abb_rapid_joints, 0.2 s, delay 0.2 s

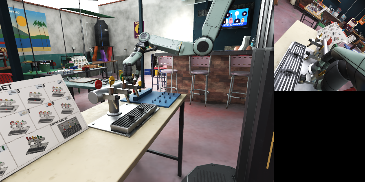R joints 7 11 94 34 -89 -61, 579 65 976, 0 0 -100, 51 86 0, 21, tips 16 35 148, 32 75 150, 8 75 150, -13 52 67. Torso joints 824. Base. Camera 261 948 1149, 31 -92 -25, -95 -31 -4
MoveAbsJ [6.6,11.4,94.5,33.6,-89.1,-61.4], vmax, fine, tool0;
g_MoveTo 21.3;
Set_thumb [15.7,34.8,148.3];
Set_index [31.6,75.1,149.7];
Set_middle [8.1,75.4,149.8];
Set_ring [-13.4,51.8,67.2];
Set_torso [824.4];
Set_base [0.0,0.0,0.0];

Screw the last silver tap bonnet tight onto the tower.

MoveAbsJ [5.7,8.6,98.3,29.8,-84.2,-51.6], vmax, fine, tool0;
g_MoveTo 6.3;
Set_thumb [24.9,62.8,138.3];
Set_index [28.7,61.0,145.0];
Set_middle [7.1,61.2,143.7];
Set_ring [-13.4,51.8,67.1];
Set_base [-0.1,0.0,0.0];
